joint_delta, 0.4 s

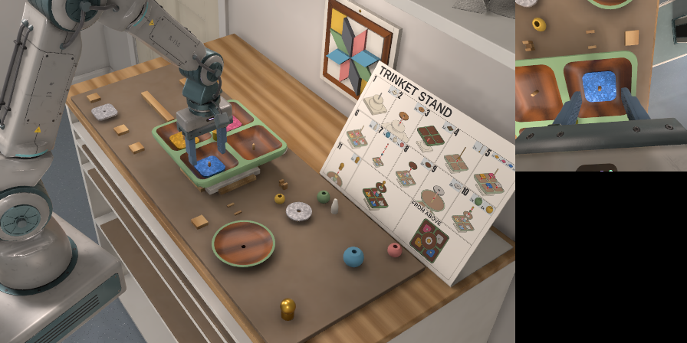R joints 21 20 14 120 -7 41 -76, 476 -64 125, 0 0 -100, -96 28 0, 62. Torso joints 564. Base. Camera -283 -844 995, 58 49 -65, 64 -77 0

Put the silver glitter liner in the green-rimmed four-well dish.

R437432531545517524583500 B500500500
